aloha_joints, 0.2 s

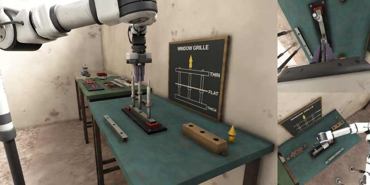R joints 45 98 -90 115 -83 87 -20, 675 98 203, 0 0 -100, 100 -1 0, 16. Torso joints 670. Base. Camera 340 -611 323, 41 88 -23, 90 -43 -2
[0.785, 1.712, -1.565, 2.005, -1.442, 1.516, -0.343, 0.14, 0.670, 0.000, 0.000, 0.000]

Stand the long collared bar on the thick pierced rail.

[0.784, 1.699, -1.588, 2.008, -1.465, 1.499, -0.341, 0.00, 0.670, 0.000, 0.000, 0.000]
